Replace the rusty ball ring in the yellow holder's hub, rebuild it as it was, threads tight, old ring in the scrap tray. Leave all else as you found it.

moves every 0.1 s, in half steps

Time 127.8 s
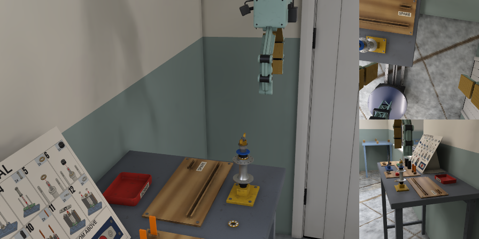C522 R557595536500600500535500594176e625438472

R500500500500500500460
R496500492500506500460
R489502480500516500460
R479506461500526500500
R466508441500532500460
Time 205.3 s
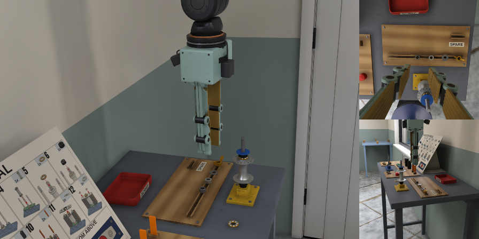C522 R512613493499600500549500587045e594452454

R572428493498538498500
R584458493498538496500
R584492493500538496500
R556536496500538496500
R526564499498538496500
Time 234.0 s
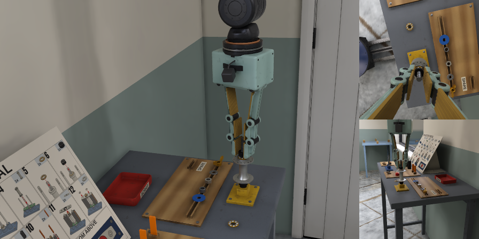C522 R531620491500600500424500565020e601447455

R500500500502418500500
R500500500500418500500
R500500500500418500500
R500500500500418500500
R500500500500418500500
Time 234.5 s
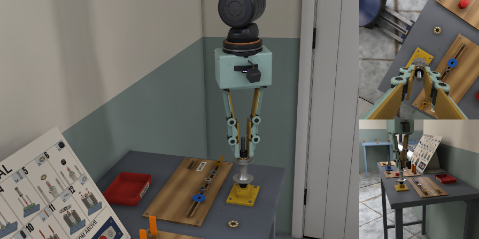C522 R531620491500600500401500487020e601447455

R500500500500418500500
R500500500500418500500
R500500500500418500500
R500500500500420500500
R500500500500442500500
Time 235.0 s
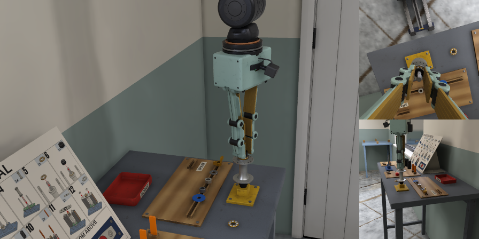C522 R531620491500600500431500428020e601447455

R500500500500474500500
hold
hold
R500500500500502500513
hold
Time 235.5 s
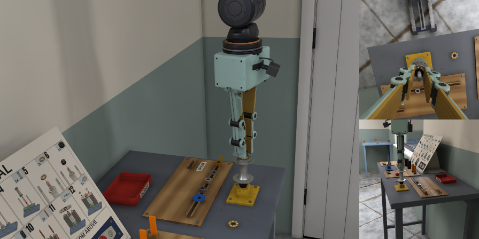C522 R531620491500600500439500421020e601447455

R500500500500500500500
hold
R500500500500510500500
R500500500500540500500
R500500500500568500500
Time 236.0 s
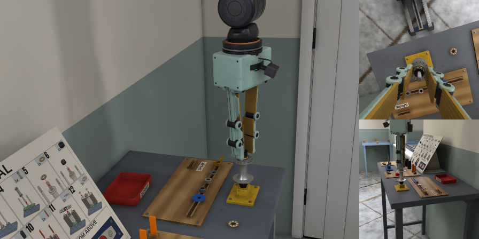C522 R531620491500600500425500434034e601447455

R500500500500582500500
R500500500500582500500
R500500500500582500500
R500500500500582500500
R500500500500582500500
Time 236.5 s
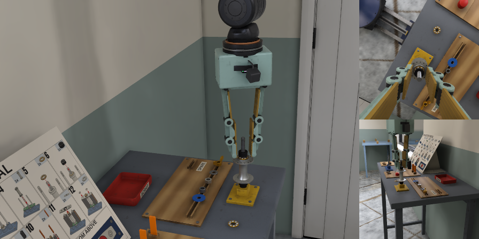C522 R531620491500600500400500503034e601447455

R500500500500582500500
R500500500500582500500
R500500500500580500500
R500500500500580500500
R500500500500582500500
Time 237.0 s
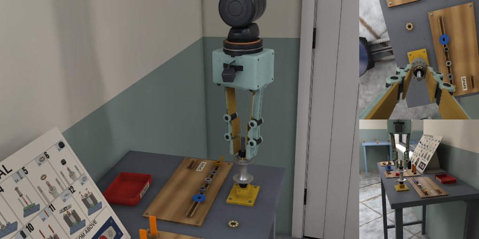C522 R531620491500600500429500571034e601447455

R500500500500582500500
R500500500500582500500
R500500500500582500500
R500500500500582500500
R500500500500580500500
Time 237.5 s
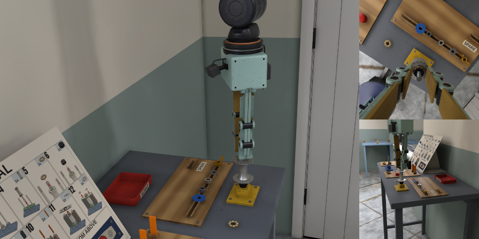C522 R531620491500600500497500600034e601447455

R500500500500582500500
R500500500500582500500
R500500500500582500500
R500500500500580500500
R500500500500580500500
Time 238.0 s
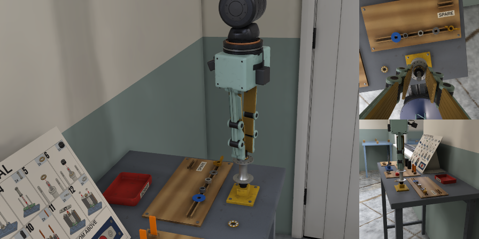C522 R531620491500600500566500575034e601447455

R500500500500582500500
R500500500498582500500
R500500500498582500500
R500500500500582500500
R500500500500582500500
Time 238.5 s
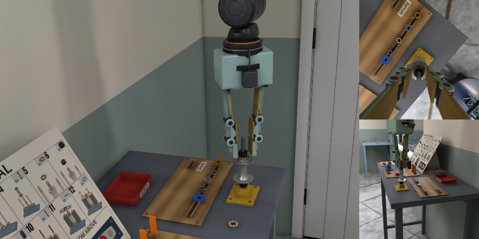C522 R531620491500600500599500516034e601447455

R500500500500582500500
R500500500500582500500
R500500498500580500500
R500500500500580500500
R500500500500582500500
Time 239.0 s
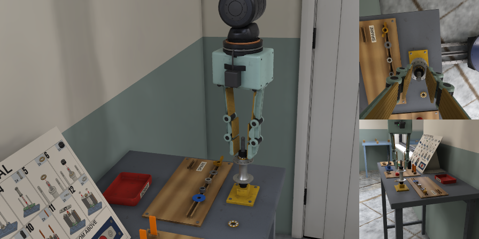C522 R531620491500600500579500438034e601447455

R500500500500582500500
R500500500500582500500
R500500500500582500500
R500500500500580500500
R500500500500554500500
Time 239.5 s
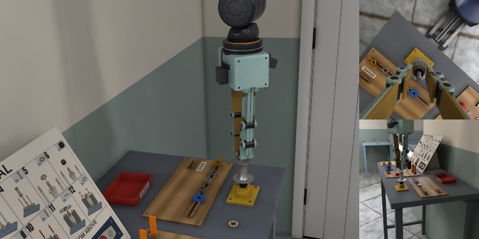C522 R531620491500600500517500401034e601447455

R500500500500522500500
hold
R500500500500500500478
hold
hold
hold
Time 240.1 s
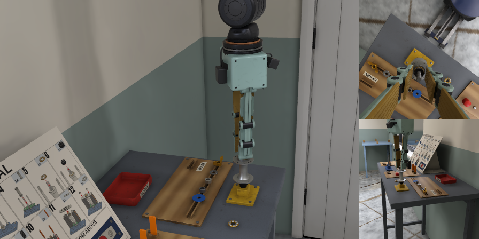C522 R531620491500600500512500401025e601447455

hold
hold
R500500500500496500500
R500500500500472500500
R500500500500442500500
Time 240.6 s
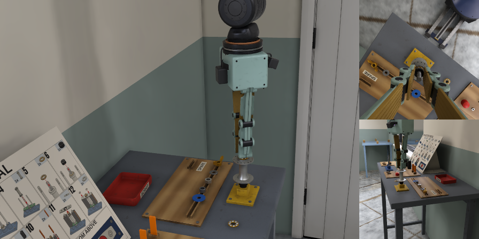C522 R531620491500600500520500402020e601447455

R500500500500422500500
R500500500500418500500
R500500500500418500500
R500500500500418500500
R500500500500418500500
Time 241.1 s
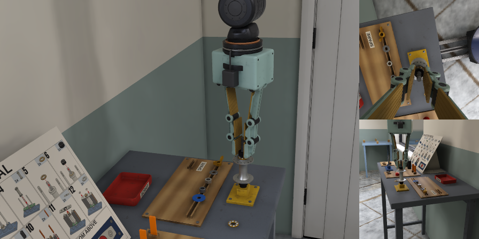C522 R531620491500600500581500441020e601447455

R500500500500418500500
R500500500500418500500
R500500500500418500500
R500500500500420500500
R500500500500418500500
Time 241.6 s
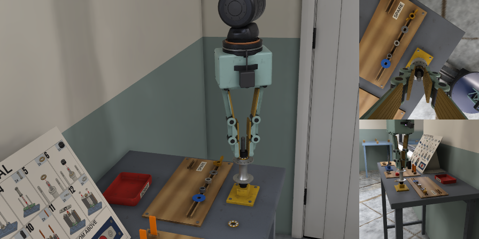C522 R531620491500600500599500512020e601447455

R500500500500418500500
R500500500500418500500
R500500500500418500500
R502500500500418500500
R502500500500418500500
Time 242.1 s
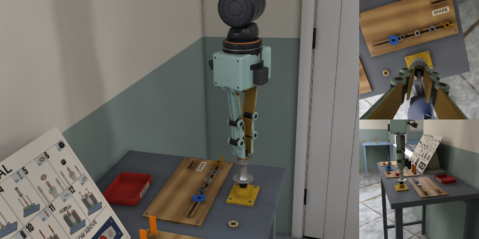C522 R531620491500600500569500572020e601447455

R502500500500418500500
R502500500500418500500
R502500500500418500500
R502500500500418500500
R502500500500418500500
